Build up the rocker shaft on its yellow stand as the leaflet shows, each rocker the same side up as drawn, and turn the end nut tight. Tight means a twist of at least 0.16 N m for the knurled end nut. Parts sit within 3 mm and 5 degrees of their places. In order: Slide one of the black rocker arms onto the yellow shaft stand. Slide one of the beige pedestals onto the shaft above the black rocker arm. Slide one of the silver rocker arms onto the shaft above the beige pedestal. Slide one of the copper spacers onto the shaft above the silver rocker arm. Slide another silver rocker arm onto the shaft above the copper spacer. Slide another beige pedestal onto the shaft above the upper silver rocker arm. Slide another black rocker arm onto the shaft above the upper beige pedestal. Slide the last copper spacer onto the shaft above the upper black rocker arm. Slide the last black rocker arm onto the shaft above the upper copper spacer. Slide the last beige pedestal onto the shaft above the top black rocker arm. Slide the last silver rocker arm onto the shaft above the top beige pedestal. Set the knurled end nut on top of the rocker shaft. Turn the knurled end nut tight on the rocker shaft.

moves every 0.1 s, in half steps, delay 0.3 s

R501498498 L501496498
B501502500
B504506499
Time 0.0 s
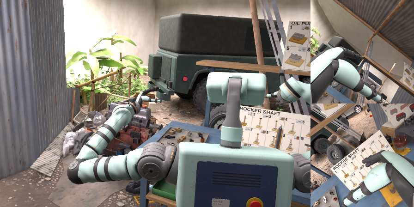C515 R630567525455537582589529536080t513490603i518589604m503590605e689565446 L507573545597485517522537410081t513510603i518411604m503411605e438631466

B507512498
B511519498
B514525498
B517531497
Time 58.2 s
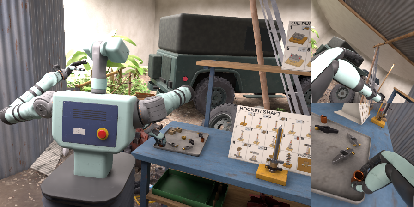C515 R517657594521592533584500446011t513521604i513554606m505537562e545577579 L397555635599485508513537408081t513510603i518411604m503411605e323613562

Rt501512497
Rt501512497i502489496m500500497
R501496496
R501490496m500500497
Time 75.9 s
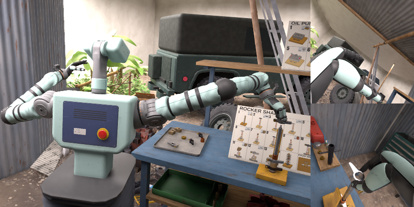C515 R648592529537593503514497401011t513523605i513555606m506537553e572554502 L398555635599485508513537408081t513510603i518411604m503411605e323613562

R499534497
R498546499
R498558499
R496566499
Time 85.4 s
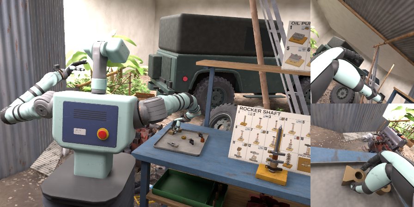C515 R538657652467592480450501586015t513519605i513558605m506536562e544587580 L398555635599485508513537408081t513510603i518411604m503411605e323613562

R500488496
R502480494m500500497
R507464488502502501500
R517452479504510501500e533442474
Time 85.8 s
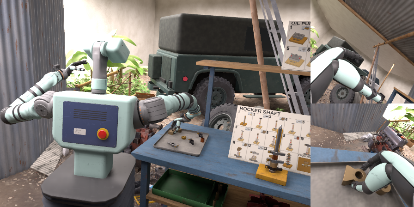C515 R538657652467592480450501586014t513520604i514557605m506536558e544587580 L398555635599485508513537408081t513510603i518411604m503411605e323613562

R536450456507526498500i505467484m500500498e560414444
R555454435512542496500e573402417
R563458426519548496500
R563464426521548495500t505533486m500501499
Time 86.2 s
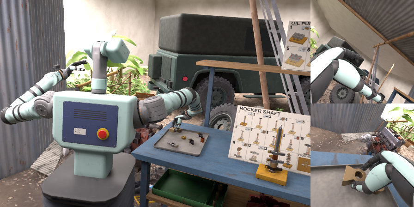C515 R540651650466592483453499588014t513521604i514557605m506536556e549578577 L398555635599485508513537408081t513510603i518411604m503411605e323613562

R565468426524546494500
R570468430524544494500
R572466436522540493500
R573464438517536494500
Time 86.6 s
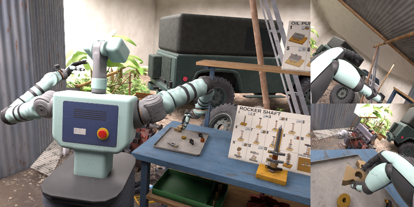C515 R554642636467594508486487598014t513520604i513557605m506537554e565560554 L398555635599485508513537408081t513510603i518411604m503411605e323614561

R574458441511532494500
R573454445507528492500
R571452448505526493500
R571450448498524493500
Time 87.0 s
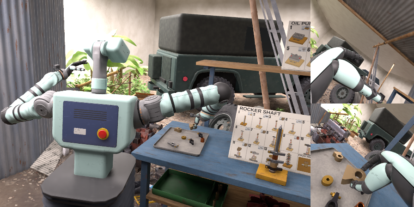C515 R570635623479592532516471594014t515520604i512557605m506537553e576563525 L398555635599485508513537408081t513510603i518411604m503411605e323614562

R571448448494524493500e491496445
R571446450492524493500t501533486m500501499e490492453
R568444451488524491500
R567444449488524493500
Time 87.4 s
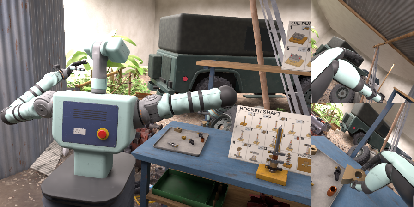C515 R589623610493592538535467587014t515520604i512557605m506537553e576562504 L398555635599485508513537408081t513510603i518411604m503411605e323614562

R566444446490528494500
R565446444490532494500
R562448438489536496500
R559448435493540497500
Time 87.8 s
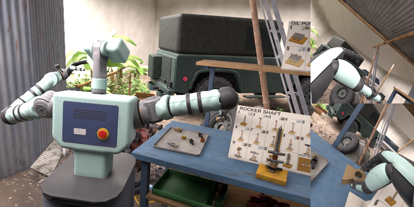C515 R605612598504595530550472582015t514520604i512557605m506538553e573561495 L398555635599485508513537408081t513510603i518411604m503411605e323613562

R556454432498546499500e490500475
R552460428502552501500e490502475
R543466429507554505500
R536474430510554506500
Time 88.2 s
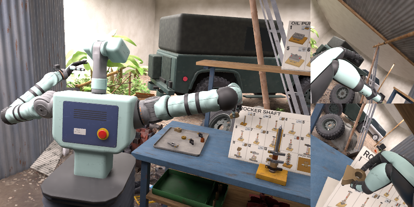C515 R617602586512597523568475569015t514520604i512557605m506538553e571560490 L398555635599485508513537408081t513510603i518411604m503411605e323614562

R530480434512552507500
R525484437514552508500
R521488440517552506500e492500486
R520490441517552506500e494500489
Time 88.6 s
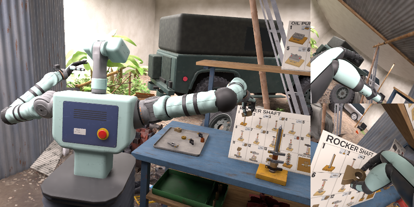C515 R628596570517596521590476536015t514520604i512557605m506538553e568560484 L398555635599485508513537408081t513510603i518411604m503411605e323614562

R520490441516552508500e496496494
R520490441515552510500e497496497
R522492442516552508500
R524492443514552508500
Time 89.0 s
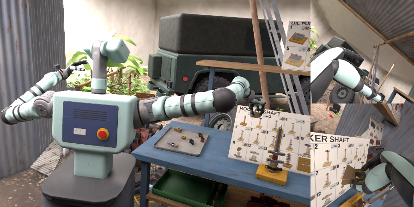C515 R633594557519595526598481495015t514520604i512557605m506538553e566559480 L398555635599485508513537408081t513510603i518411604m503411605e323614562

R529490441514552508500
R532488439512552507500
R535486443509546505500
R536486452506540502500e511500521
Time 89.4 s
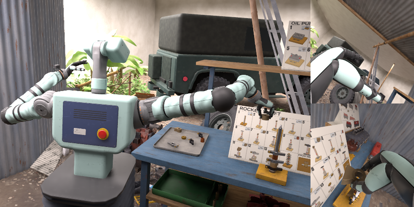C515 R639592542523593529587493451015t514520604i512557605m506538553e565557479 L398555635599485508513537408081t513510603i518411604m503411605e323614562

R529488464502530501500
R519490477498518499500
R509492488499508497500t501533486
hold
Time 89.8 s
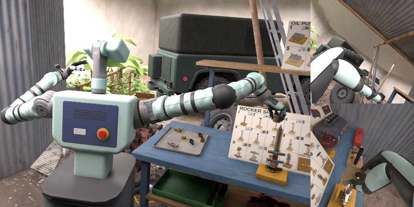C515 R645590531528592527569501428015t514520604i512557605m506538553e566557482 L398555635599485508513537408081t513510603i518411604m503411605e323614562

hold
hold
hold
R497496501
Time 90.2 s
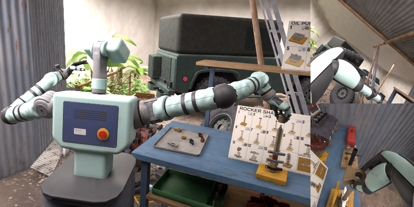C515 R648589528530592525563500422015t512520604i512557605m506538553e567556483 L398555635599485508513537408081t513510603i518411604m503411605e323613562

R497496501
hold
hold
R499504497505500498500
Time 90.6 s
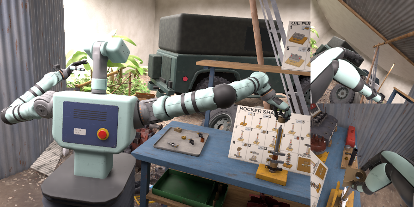C515 R648589529530592525563500422014t511520604i513557605m506538553e567556484 L398555635599485508513537408081t513510603i518411604m503411605e323613562

R499514497510498495500t506533486
R499520497508498495500
R499522497506500496500
R499522497
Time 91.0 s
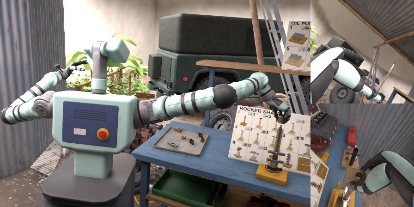C515 R648590529531591527563501422014t510521604i513557605m506538553e567557483 L398555635599485508513537408081t513510603i518411604m503411605e323613562

R497524497
R496524499
R498524499
R498532499e504512500
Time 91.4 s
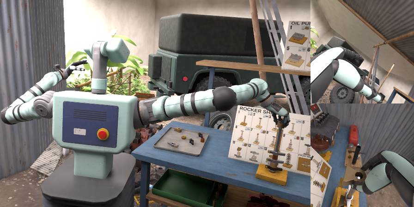C515 R649596529533589530563503423015t512520604i513557605m506538553e566558481 L398555635599485508513537408081t513510603i518411604m503411605e323613562

R498540499e505514498
R498546499e506512500
R498548499
R498548499
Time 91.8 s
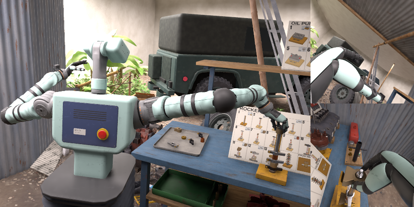C515 R648605529533589530563503423015t512520604i513557605m506538553e567560480 L398555635599485508513537408081t513510603i518411604m503411605e323614562

R498548499
R498548499
R498544499
R498532499e504510506
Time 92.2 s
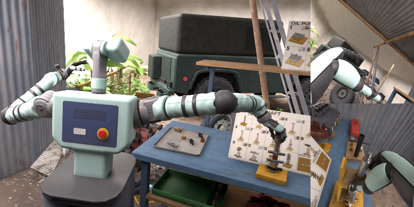C515 R648617529533589530563503423014t512520604i513557605m506538553e568562481 L398555635599485508513537408081t513510603i518411604m503411605e324614562

R498516499
R498504499
hold
Rt506533486
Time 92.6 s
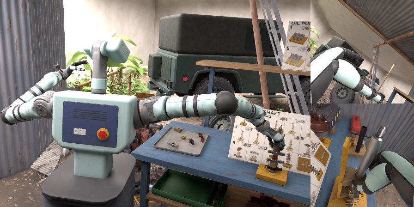C515 R648625529533589530563503423014t511521604i513557605m506538553e569563483 L398555635599485508513537408081t513510603i518411604m503411605e323614562

hold
Rt505525491i504475490
R498498499t501509498i501491498
Rt499500500i499500500
R500498500t499499500i498501500
Rt499498500i499501500
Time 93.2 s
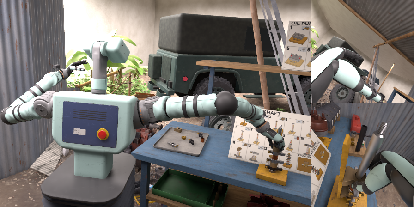C515 R648625529533589530563503423015t512520604i513557605m506538553e569564483 L398555635599485508513537408081t513510603i518411604m503411605e323614562

Rt500497500i500501500
Rt500493500i500504500m500499501
R494490493t501491500i500510500m500499505
R486480486t501493500i500508500m500498506
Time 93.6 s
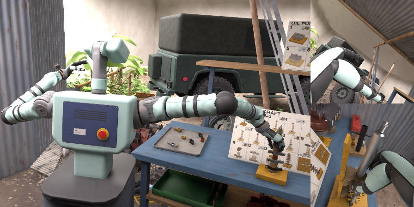C515 R648625529533589530563503423018t511519604i513560606m506538553e569564483 L398555635599485508513537408081t513510603i518411604m503411605e323614562

R473470481t501497500i500504500m500499506e482480476
R461466485m500500505e477470476
R445478515e486470492
R433496551m500500503e499482513
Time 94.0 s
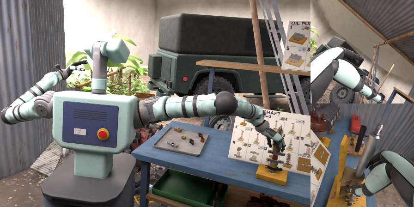C515 R647624528533589530563503423029t512511605i512568606m506537556e568563481 L398555635599485508513537408081t513510603i518411604m503411605e323613562

R434508571e513492528
R439516581e523500541
R442518583e527504551
R447518582e529506558
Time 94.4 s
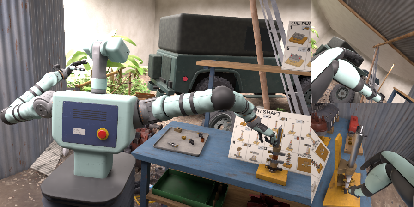C515 R636620531534589530563502423030t512510604i512569606m506537561e565557479 L398555635599485508513537408081t513510603i518411604m503411605e323614562

R449518583e530510567
R450518586e528514571
R452520586
R453520587499496502500
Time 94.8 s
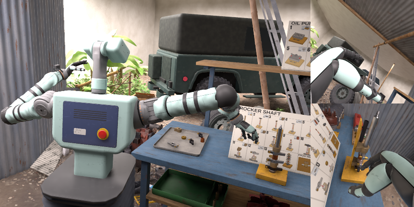C515 R622624552534589530563502423029t512510604i512569606m506536562e572559494 L398555635599485508513537408081t513510603i518411604m503411605e323613562

R455520588499492502500
R456520586499490502500
R456520586499488502500
R458520587498488499500
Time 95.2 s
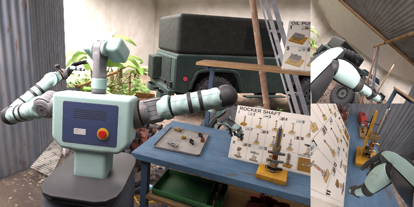C515 R611630572532590530565502424029t512510604i512569606m506536562e577563511 L398555635599485508513537408081t513510603i518411604m503411605e323613562

R458520587498488499500
R456520586499488502500e486518587
R456520586499488502500
R458518587500488500500
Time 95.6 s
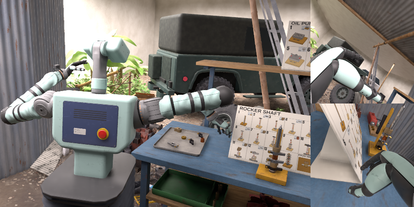C515 R602634590530590531570501429029t512510604i512569606m506536562e577566525 L398555635599485508513537408081t513510603i518411604m503411605e323613562

R458520587500490500500
R456520586497488501500
R456520586497488501500
R459518585500488500500
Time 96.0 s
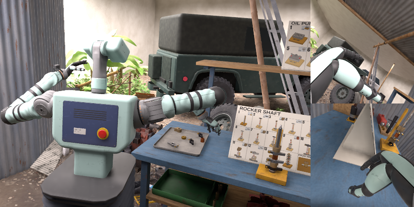C515 R593640610526591532576501435029t512510604i512569606m506536562e573571544 L398555635599485508513537408081t513510603i518411604m503411605e323613562

R464516576500490500500
R470514561500492500500
R480510541500494500500e463512539
R489504524500494500500e475504527
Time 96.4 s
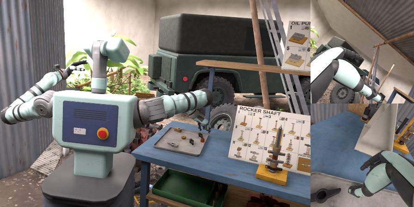C515 R583645630523592532581500442029t512510604i512569606m506536562e564577562 L398555635599485508513537408081t513510603i518411604m503411605e323613561

R495498509
R500496500503500499500
R501498496
hold
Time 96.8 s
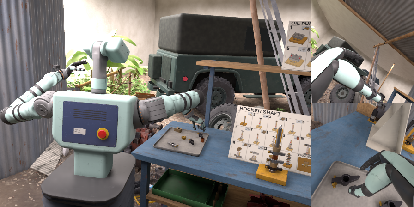C515 R578648641521592532584500446029t512510604i512569606m506536562e556580571 L398555635599485508513537408081t513510603i518411604m503411605e323613561

R503498499t500503500i500497500
R509506505t500505500i500495500
R515514512
R516528513t500505500i500494500
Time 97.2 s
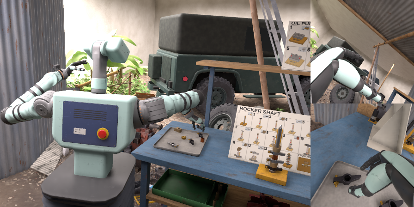C515 R578648641521592533584500446029t512510604i512569606m506536562e556580571 L398555635599485508513537408081t513510603i518411604m503411605e323613561

R516538513t500504500i500493500
R510534508t500504500i500494500
R503526499t500504500i500493500
R500512496t500504500i500493500
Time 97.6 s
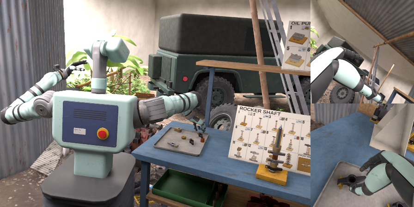C515 R580652644521592532584500445022t512515605i512563606m506536562e553585573 L398555635599485508513537408081t513510603i518411604m503411605e323613561

Rt500504500i500493500
Rt500502500i500498499
Rt500505499i501493498m500500499
Rt501511497i502488496m500500498
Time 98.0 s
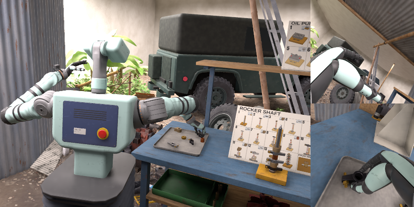C515 R582658645521592533584500446014t513519605i512556606m506536562e551590574 L398555635599485508513537408081t513510603i518411604m503411605e323613561

Rt501515496i502485495m500500497
hold
Ri502485495m500500497
hold
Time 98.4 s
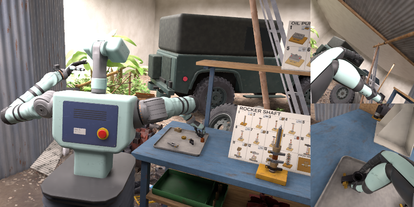C515 R582658645521592533584500446012t513520605i513554606m506536562e551590574 L398555635599485508513537408081t513510603i518411604m503411605e323613561

Rm500500497
hold
hold
Rm500500497
hold
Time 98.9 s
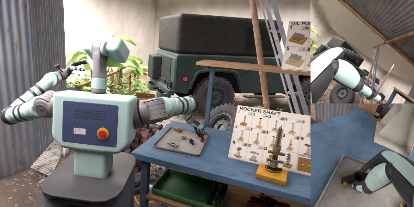C515 R582658645521592533584500446012t512520604i513553605m506537557e551590574 L398555635599485508513537408081t513510603i518411604m503411605e323613561

hold
R501488496
R501478496500498500500t502515496m500501499
R504462491499496502500
R512446481501494503500
